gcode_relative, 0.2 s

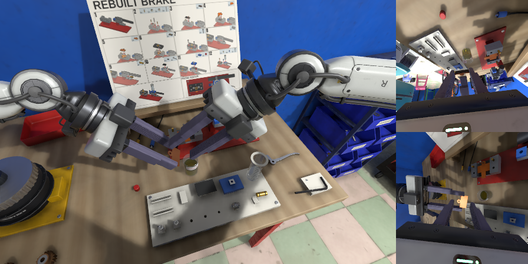R 401 29 148, -2 71 -71, 2 -71 -71, 50. L 400 63 126, 2 -71 -71, 100 3 0, 45. Base. Head 0 48. Camera 149 0 480, 67 0 -74, 0 -100 0

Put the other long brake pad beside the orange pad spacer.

T1 G91 G1 X0.0 Y4.0 Z-5.0
T2 G91 G1 X0.0 Y0.0 Z0.0 A0.0 B0.0 C0.0 S35.2
